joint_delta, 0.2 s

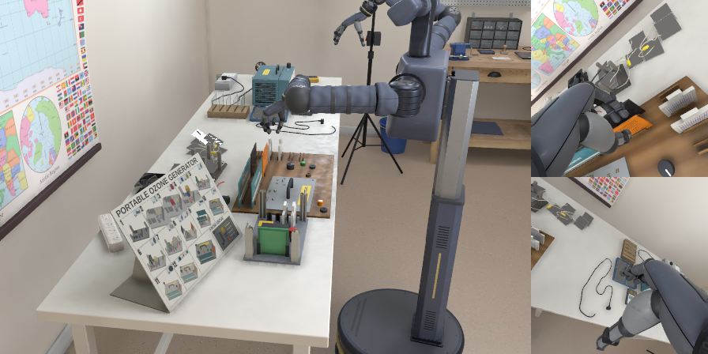R joints 41 123 -12 119 117 -69 19, 362 -411 441, 0 0 -100, 100 0 0, 96, tips 15 -12 123, 21 106 124, 4 106 125, -13 107 122, -28 104 102. L joints 89 17 -96 97 51 -86 93, 570 9 167, 0 1 -100, -98 -18 0, 18, tips 15 -30 125, 24 -63 126, 6 -63 126, -10 -40 66, -22 -39 59. Torso joints 823. Base. Camera -45 1950 909, 29 -86 -42, -95 -32 0

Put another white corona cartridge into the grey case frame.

R505498490507495505502500 L489412501426495493513499t500501500m500500500r500500500l500500500 T504 B500500500
